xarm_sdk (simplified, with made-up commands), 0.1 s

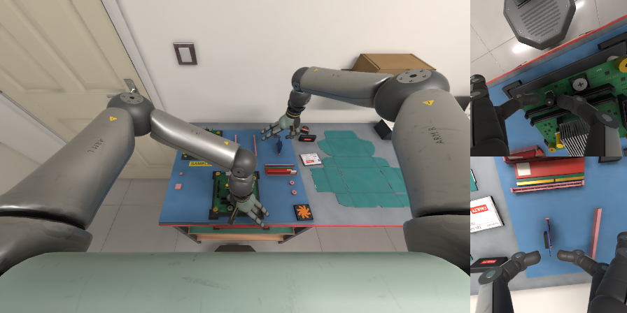R 662 -239 104, -1 4 -100, 2 100 4, 23, tips 0 -21 129, 23 102 129, 0 20 130, -23 103 129. L 331 -32 44, 0 -6 -100, 50 87 -5, 24, tips 0 22 129, 23 -98 133, 0 -20 130, -23 -97 134. Base. Head 0 54. Camera 129 -1 689, 58 0 -81, 0 -100 0
right.set_servo_cartesian([662.5, -239.2, 104.1, 177.6, -0.6, 178.9])
right.set_gripper_position(156)
right.move_thumb(0.0, -21.0, 129.1)
right.move_index(23.0, 102.3, 129.1)
right.move_middle(0.0, 19.9, 130.5)
right.move_ring(-23.0, 102.9, 128.8)
left.set_servo_cartesian([331.1, -31.7, 44.3, -177.1, 1.4, 150.3])
left.set_gripper_position(159)
left.move_thumb(0.0, 21.5, 128.7)
left.move_index(23.0, -98.4, 133.0)
left.move_middle(0.0, -19.7, 130.2)
left.move_ring(-23.0, -96.9, 133.7)
base.move(0.0, 0.0, 0.0)
head.move(0.0, 54.1)

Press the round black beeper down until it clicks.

right.set_servo_cartesian([662.4, -239.3, 104.2, 177.6, -0.6, 178.9])
right.set_gripper_position(158)
right.move_thumb(0.0, -21.1, 129.0)
right.move_index(23.0, 102.4, 129.0)
right.move_middle(0.0, 20.0, 130.4)
left.set_servo_cartesian([331.1, -32.4, 45.6, -177.1, 1.4, 150.3])
left.set_gripper_position(153)
left.move_thumb(0.0, 20.8, 128.8)
left.move_index(23.0, -101.3, 130.9)
left.move_middle(0.0, -19.4, 130.1)
left.move_ring(-23.0, -101.0, 130.1)
base.move(0.0, -0.1, 0.0)
